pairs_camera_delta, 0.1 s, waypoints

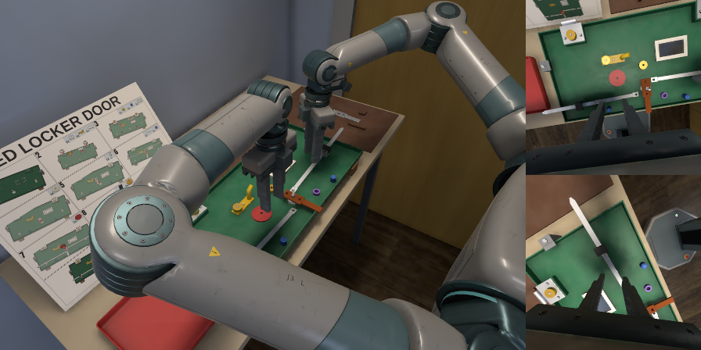R 143 -63 978, 1 76 65, 29 62 -73, 40. L 22 57 778, 4 73 68, 61 -56 56, 40. Camera 686, -5 -73 -69

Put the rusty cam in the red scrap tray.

R: position x=+43 y=-67 z=+67 rotation rx=+1.5 ry=+13.0 rz=+10.1 | L: position x=+50 y=-39 z=+68 rotation rx=+0.3 ry=+2.5 rz=+2.2
